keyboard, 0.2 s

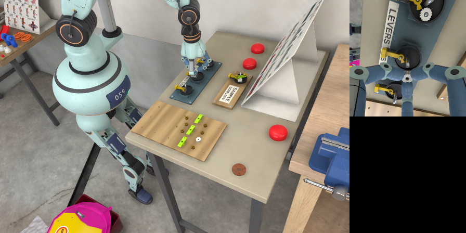R -24 695 885, -1 100 0, 71 1 -71, 13, tips 0 -15 131, 12 7 132, -12 6 132. Base. Camera 744, -11 72 68, 99 16 0

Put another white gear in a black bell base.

> f2 x13 index 0 -1 -1
